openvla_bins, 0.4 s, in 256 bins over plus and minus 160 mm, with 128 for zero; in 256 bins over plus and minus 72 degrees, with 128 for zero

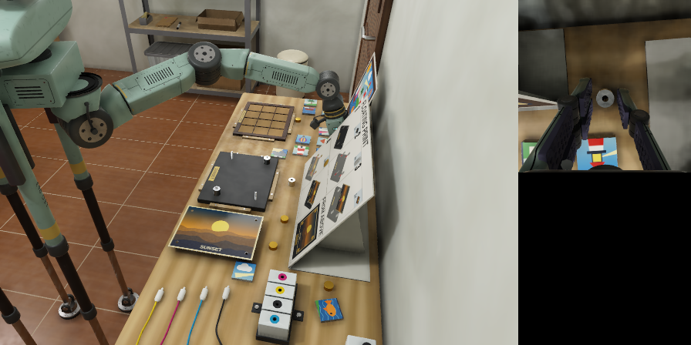R 281 -62 1259, 33 79 52, -27 60 -75, 29. Base. Camera 757, 1 -78 -62

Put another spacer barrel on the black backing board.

128 129 128 128 128 128 22 128 128 128
